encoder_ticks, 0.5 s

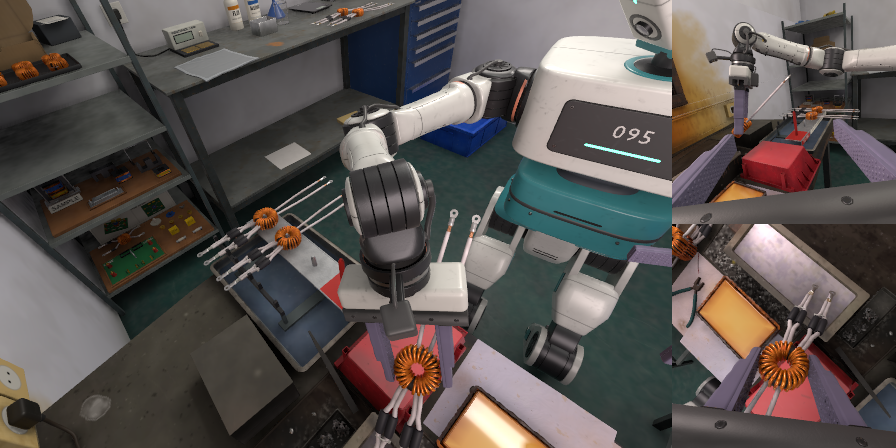R joints 91 24 -67 65 -91 96 17, 596 -118 177, 10 28 -96, 42 -88 -21, 60. L joints 11 27 9 135 -83 71 -29, 388 82 250, 32 -95 -7, -95 -32 1, 128. Torso joints 202. Camera 759 -81 616, -52 -47 -71, -60 80 -9
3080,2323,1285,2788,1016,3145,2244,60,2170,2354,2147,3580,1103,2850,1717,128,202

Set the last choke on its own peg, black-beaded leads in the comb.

3090,2469,1318,3047,989,3121,2388,50,2170,2354,2146,3581,1102,2850,1718,128,202
